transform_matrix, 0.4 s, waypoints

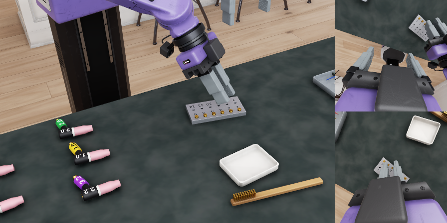R 604 2 61, 49 24 -84, 44 -90 0, 17. L 514 137 174, 0 0 -100, 0 -100 0, 94. Camera 1154 -466 574, -68 41 -61, 55 83 -6
right matrix: 0.756 0.435 0.489 0.604 0.363 -0.900 0.240 0.002 0.544 -0.004 -0.839 0.061; gripper: 0.017
left matrix: 1.000 0.000 -0.001 0.514 0.000 -1.000 0.000 0.137 -0.001 0.000 -1.000 0.174; gripper: 0.094

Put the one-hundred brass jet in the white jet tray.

right matrix: 0.757 0.435 0.488 0.603 0.363 -0.901 0.240 0.003 0.544 -0.004 -0.839 0.028
left matrix: 1.000 0.000 0.000 0.514 0.000 -1.000 0.000 0.137 0.000 0.000 -1.000 0.174
